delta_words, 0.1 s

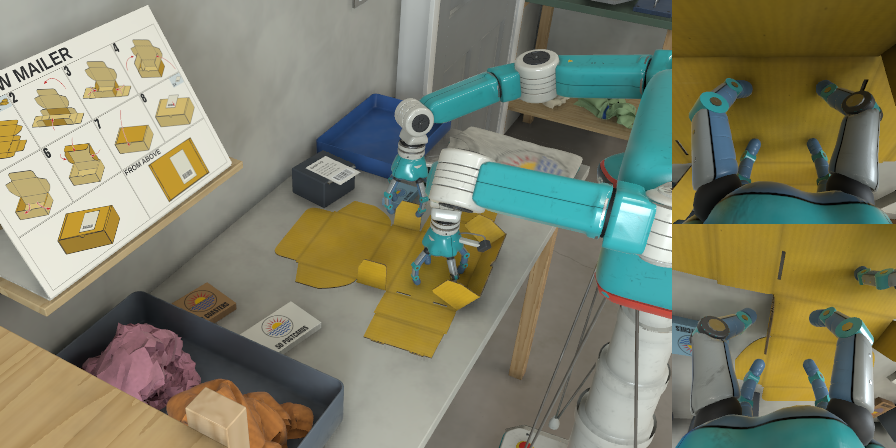R 172 989 1429, -2 99 -12, -83 -8 -55, 76, tips 0 -46 123, 44 0 123, 0 43 123, -43 0 123. L 233 1053 1255, 0 100 0, 36 0 -93, 90, tips 0 52 123, 51 0 123, 0 -52 123, -51 0 123. Base. Camera 1868, 1 59 81, 100 -1 0

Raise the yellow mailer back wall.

R left 2 down 8 away 9 tipaway 4 cw 10 tipright 6 close 8t500504500i495500500m500495500r505500500 L right 3 down 14 near 2 tipnear 1 close 2t500500500i515500499m500503500r498500501 B500500500
